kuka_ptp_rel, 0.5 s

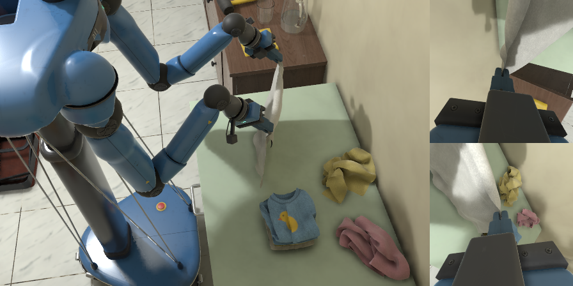R joints -27 5 130 -17 -95 -49, 514 -71 1072, 67 1 -74, 69 -37 62, 4. L joints 1 12 119 0 -89 -105, 606 221 1072, 68 1 -74, -72 25 -65, 2. Torso joints 735. Base. Camera 297 -898 2172, 4 58 -81, 99 -13 -5

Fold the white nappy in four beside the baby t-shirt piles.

R: PTP_REL {A1 3.61, A2 9.19, A3 -0.21, A4 0.15, A5 0.36, A6 -17.72}
R: GRIP(6.4)
L: PTP_REL {A1 1.06, A2 2.25, A3 8.88, A4 1.18, A5 -2.32, A6 7.18}
L: GRIP(0.0)
